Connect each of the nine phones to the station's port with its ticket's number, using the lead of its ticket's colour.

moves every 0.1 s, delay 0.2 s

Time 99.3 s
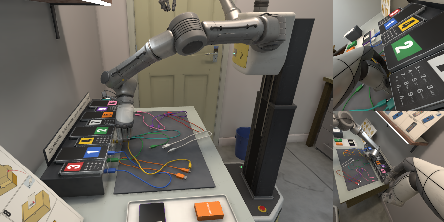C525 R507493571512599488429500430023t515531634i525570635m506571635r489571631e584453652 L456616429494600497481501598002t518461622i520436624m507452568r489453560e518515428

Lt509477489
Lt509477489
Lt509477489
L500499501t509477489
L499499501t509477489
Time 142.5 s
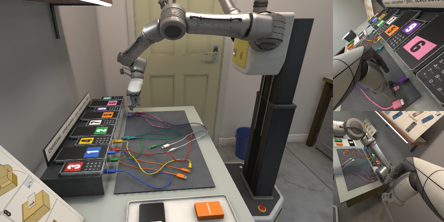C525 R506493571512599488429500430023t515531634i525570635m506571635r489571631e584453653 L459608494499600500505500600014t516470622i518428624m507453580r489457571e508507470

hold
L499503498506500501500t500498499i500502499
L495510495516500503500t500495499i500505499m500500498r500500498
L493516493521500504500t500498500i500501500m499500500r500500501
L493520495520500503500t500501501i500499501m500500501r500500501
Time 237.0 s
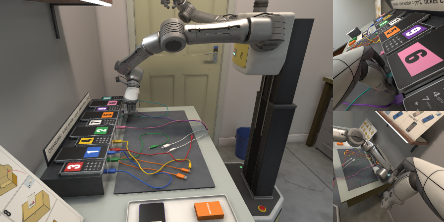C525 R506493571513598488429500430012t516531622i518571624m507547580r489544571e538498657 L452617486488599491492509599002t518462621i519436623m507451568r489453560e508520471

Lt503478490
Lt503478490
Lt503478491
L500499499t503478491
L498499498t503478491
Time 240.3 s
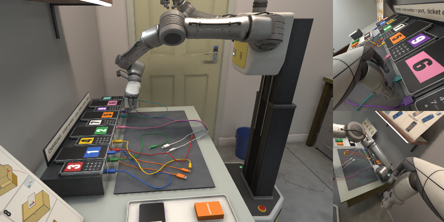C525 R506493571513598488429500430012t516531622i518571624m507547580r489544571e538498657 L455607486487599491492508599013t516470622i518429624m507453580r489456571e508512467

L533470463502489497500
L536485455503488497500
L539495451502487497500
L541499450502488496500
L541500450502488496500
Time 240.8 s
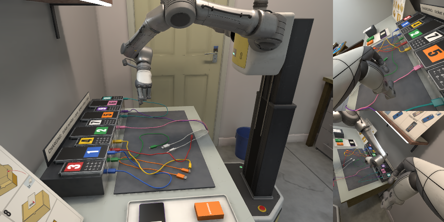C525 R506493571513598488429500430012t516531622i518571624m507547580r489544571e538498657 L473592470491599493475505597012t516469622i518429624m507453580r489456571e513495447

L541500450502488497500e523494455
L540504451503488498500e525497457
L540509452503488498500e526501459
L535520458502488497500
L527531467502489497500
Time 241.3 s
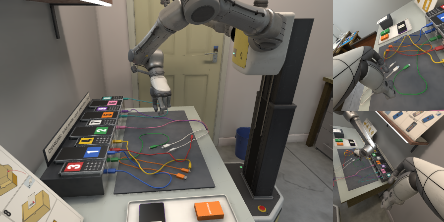C525 R506493571513598488429500430012t516531622i518571624m507547580r489544571e538498657 L494593444496600497455501589012t516469622i518429624m507453580r489456571e526491421

L519533477502491498500
L513527485501493499500
L508516492501496500500
L504506497
hold
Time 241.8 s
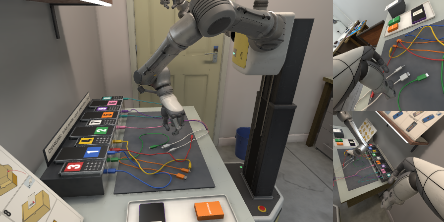C525 R506493571513598488429500430012t516531622i518571624m507547580r489544571e538498657 L505608431500600500441500581012t516469622i518429624m507453580r489456571e533499409

hold
L500500500499500500500
L497507498497499500500
L493514495494499501500t500495499i500505498m500500499r500500499
L492520494493500501500t500499500i500501500m500500501r500501500
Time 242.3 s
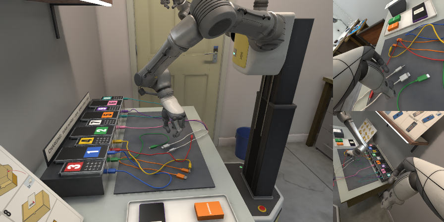C525 R506493571513598488429500430012t516531622i518571624m507547580r489544571e538498657 L505609430499600499441500580012t516469622i518429624m507453580r489456571e533500408

L493522495495500501500t500498500i500503500m499500500r500501500
L497519497497500501500t500492498i501508497m500500498r500500498
L500513498t500499500i500501500m500499500r500499500
L502507499t500502501m500500501
Li499496502
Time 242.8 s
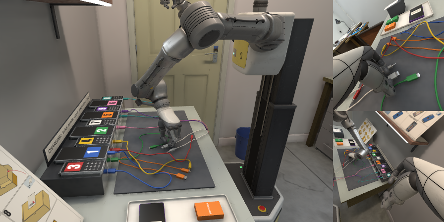C525 R506493571513598488429500430012t516531622i518571624m507547580r489544571e538498657 L502619428499600491440507580003t518463621i519435622m507453578r489457570e527508414

Lt499503501
Lt499503501
Lt499504501
Li499498501
Lt500498501i500502501
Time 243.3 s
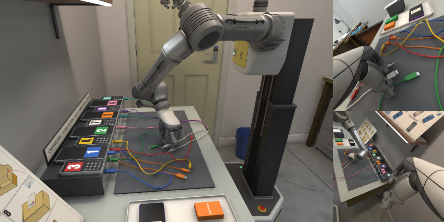C525 R506493571513598488429500430012t516531622i518571624m507547580r489544571e538498657 L502620427498600490440507580007t517466622i518432623m507453580r489456571e527509414

Lt501496500i501504500
Lt501495500i501505500
L501500500t501494500i501505500
Lt500495499i500504499
Lt501486495i502514493m500500497r500500498
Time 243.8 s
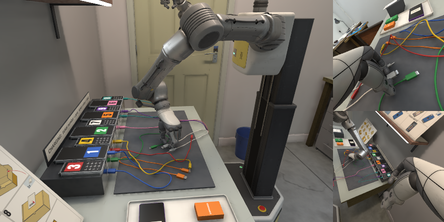C525 R506493571513598488429500430012t516531622i518571624m507547580r489544571e538498657 L502620428498600491440506580004t517464623i519435624m506453580r489456571e527509414

Lt503477490i504522487r500500497
Lt503474488i505524485m500500496r500500497
Lt503474489i505523487m500500497r500500497
Lt503475489m500500497r500500497
L501501499t503475489m500500497r500500497
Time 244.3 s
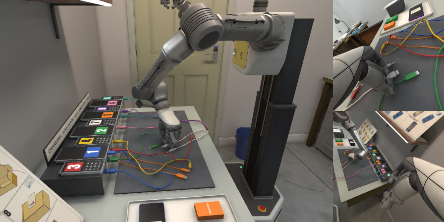C525 R506493571513598488429500430012t516531622i518571624m507547580r489544571e538498657 L502620428498600491440506580002t517463623i519437623m507453576r489456568e527509414

Lt503474488m500500497r500499497
L501499500t503474489m500500497r500499497
L501495500t503474489m500500497r500499497
L501490500t503474488m500500497r500499497
L501485500t503474488m500499498
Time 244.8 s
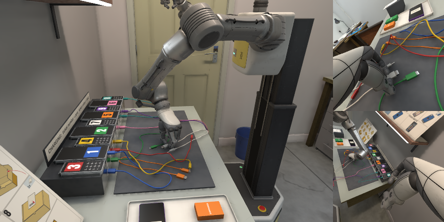C525 R506493571513598488429500430012t516531622i518571624m507547580r489544571e538498657 L502620428498600491440506580002t517463623i519437623m507453571r489455563e527509414

L501485500t503474488m500499498r500499498
Lt503474488m500499499
Lt503474488m500499499
Lt503474488
Lt503474488
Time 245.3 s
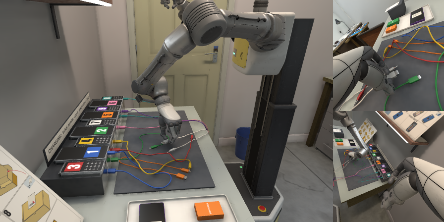C525 R506493571513598488429500430012t516531622i518571624m507547580r489544571e538498657 L502615428498600491440506580002t517463623i519437624m507452568r489454560e528505413

L500494502500501500500t503474488e497496505
L497485507500504500500t503474488
L493478516500507500500t503474488
L488478525500510500500t503474488
L483483533500512500500t503474488
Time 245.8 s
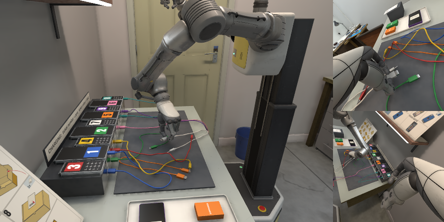C525 R506493571513598488429500430012t516531622i518571624m507547580r489544571e538498657 L501611429498600491443506582003t517463623i519437624m507451568r489454560e528503414

L480491538501512500500t503474488
L479497540501512500500t503474488
L479499540500512501500t503474488
L480499540500512501500t503474488
L480499540501512500500t503474488
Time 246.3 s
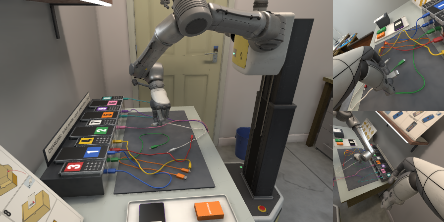C525 R506493571513598488429500430012t516531622i518571624m507547580r489544571e538498657 L490605448496600492462506592003t517463623i519437624m507451568r489454560e521500425

L480502539501512500500t503474488
L481508537501512501500t503474488e487508534
L484517531501512501500t503474488
L489526522501510501500t503474488
L495529511501506501500t503474488
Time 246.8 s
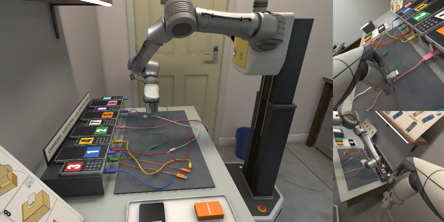C525 R506493571513598488429500430012t516531622i518571624m507547580r489544571e538498657 L479608469494600494483505598003t517463623i519437624m507451568r489454560e513503443

L499524503501503501500t503474488
L501515499t503474488
Lt503474488
Lt503474488
Lt503474488
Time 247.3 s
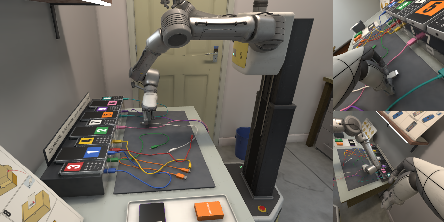C525 R506493571513598488429500430012t516531622i518571624m507547580r489544571e538498657 L476620474494600495491504600003t517463623i519437624m507451568r489454560e510512450

L501500499t503474488
L501500499t502485494i503513493
Lt500499500i500502500
Lt500501500i500499500
hold
Lt500500499i500500499
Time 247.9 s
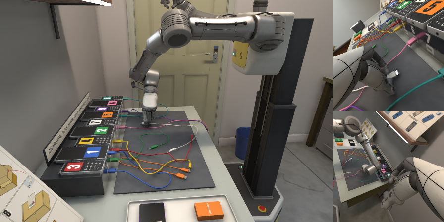C525 R506493571513598488429500430012t516531622i518571624m507547580r489544571e538498657 L476620474493600495491504600003t517463623i519436624m507451568r489454560e510512450

Lt500501500i500500499
Lt500502500i500498500
Lt500502500
hold
Lm500501505r500502505
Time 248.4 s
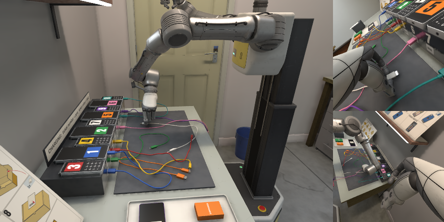C525 R506493571513598488429500430012t516531622i518571624m507547580r489544571e538498657 L476620474493600495491504600007t517466623i519434624m507451568r489454560e510512450

L501500499t500499500m500502508r500503507
L501501499m500502508r500502508
L501502499t500499499m500500506r500501506
Lm500499505r500500504
Lm500500502
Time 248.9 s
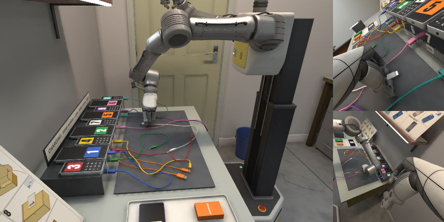C525 R506493571513598488429500430012t516531622i518571624m507547580r489544571e538498657 L476620474493600495491504600007t517467623i519433624m507454575r489456567e510512450

Lt500499500m500500501
Li499500500
Lt500498500i499502500m500500501r500500501
L501501499t501495500i500505500
hold
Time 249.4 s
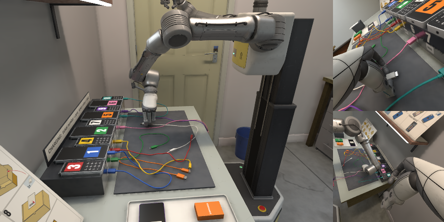C525 R506493571513598488429500430012t516531622i518571624m507547580r489544571e538498657 L476620474493600495491504600007t517466622i519433624m507453579r489456570e510513450

Lt500499500i500501500
L500501500t501492497i502509496m500499499r500500498
L501497500t502483493i504517491m500500497r500500497
L501492500500500500500t502477490i504523487m500500496r500500497
L501486500t502478490i503521487r500500497
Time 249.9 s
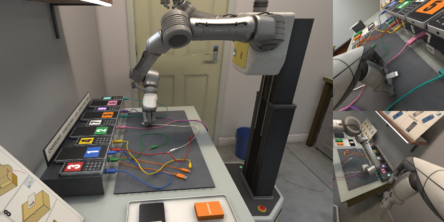C525 R506493571513598488429500430012t516531622i518571624m507547580r489544571e538498657 L476620473493600495491504600003t517463622i519435624m507453579r489456571e510513450

L501485499t502477490i501522487m500500497r500500497
L501489499t502477490m500500497r500500497
Lt503477490m500500497r500499497
Lt502477490m500500497r500499497
Lt503477490m500500497r500499497
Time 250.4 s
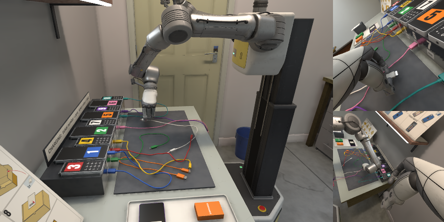C525 R506493571513598488429500430012t516531622i518571624m507547580r489544571e538498657 L476615474493600495491504600001t518462622i520436623m507453574r489456566e511509449

Lt503477490m500500497r500499497
Lt503477490m500499497
L497494499501498500500t503477490r500499498
L490487499502495499500t503477490m500499499r500499499
L480482498502492499500t503477490m500499499
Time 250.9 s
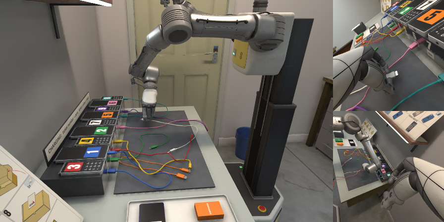C525 R506493571513598488429500430012t516531622i518571624m507547580r489544571e538498657 L476615474493600495491504600001t518462622i520436623m507453569r489455561e511509449

L471482499501490500500t503477490
L471495499500492501500t503477490
L478515499500496501500t503477490
L485523498500498501500t503477490
L487517498
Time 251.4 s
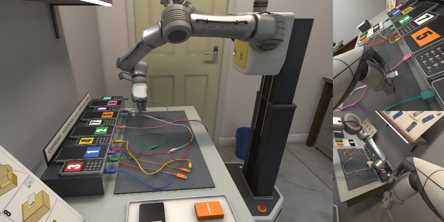C525 R506493571513598488429500430012t516531622i518571624m507547580r489544571e538498657 L465609473495600496478503598002t518462622i520436623m507451567r489454560e510509451

L491507499
L497502500
hold
hold
hold
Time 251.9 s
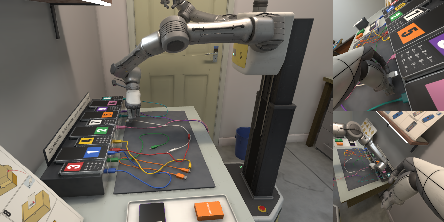C525 R506493571513598488429500430012t516531622i518571624m507547580r489544571e538498657 L458616473495600496476503597002t518462622i520436623m507451567r489454560e509517456

L500499498
L498499498500501501500
L497500498
L498500498499501501500
L498500498499501502500
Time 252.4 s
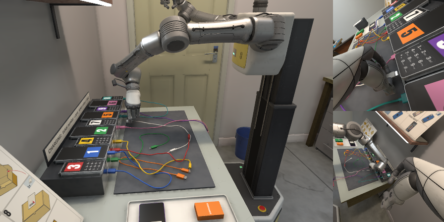C525 R506493571513598488429500430012t516531622i518571624m507547580r489544571e538498657 L458616473494600496477502597002t518462622i520436623m507451567r489454560e509517456

L497499499
L497499499
L497500498499501501500
L497500498
L497499499500500501500
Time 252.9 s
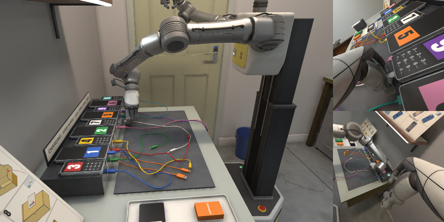C525 R506493571513598488429500430012t516531622i518571624m507547580r489544571e538498657 L455617472492600495478503597002t518462622i520436623m507451567r489454560e509518457

L498499499
L499499499
L498499499
L498499499
L497499498
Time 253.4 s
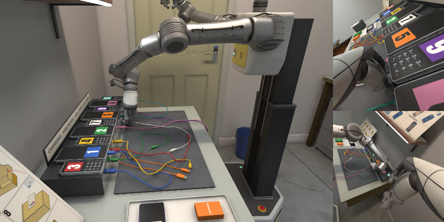C525 R506493571513598488429500430012t516531622i518571624m507547580r489544571e538498657 L454617472491599495478503598002t518462622i520436623m507451567r489454560e509518458

L496499498
L495499498
L494499498
L501500499
hold
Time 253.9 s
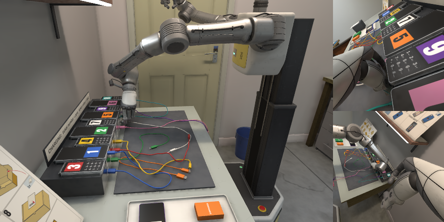C525 R506493571513598488429500430012t516531622i518571624m507547580r489544571e538498657 L452617472491599495478503598002t518462622i520436623m507451567r489454560e509519459

L501500499
hold
hold
hold
hold
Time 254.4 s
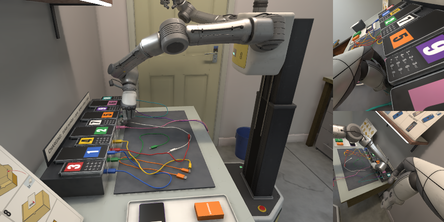C525 R506493571513598488429500430012t516531622i518571624m507547580r489544571e538498657 L452617472491599495478503598002t518462622i520436623m507451567r489454560e509519458

L499499499
L497498499
L495498499
L494499498
L493500498
L492500498
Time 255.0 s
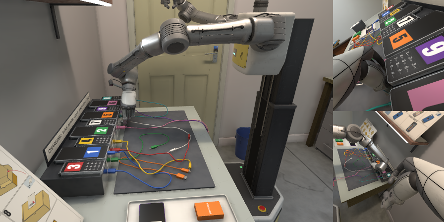C525 R507493571512598488429500430012t516531622i518571624m507547580r489544571e538498657 L452617472491599494478503598002t518462622i520436623m507451567r489454560e509520459

hold
Lt502478490
L496500498t502478490
Lt502478491
Lt502478491
L497500498t501488496i501513494
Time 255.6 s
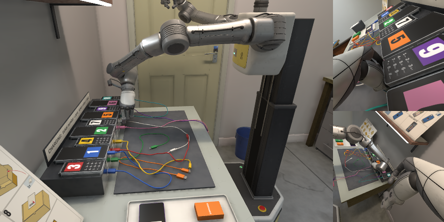C525 R507493571512598488429500430012t516531622i518571624m507547580r489544571e538498657 L451617472491599494478504598002t518462621i520436623m507451567r489454560e509520460

L500500499t500499500i500502500
L501500499t500501500i501500500
L501500499i501500500
Lt500500499i500500499
Lt500500499i500499499
Lt499504500i500496500
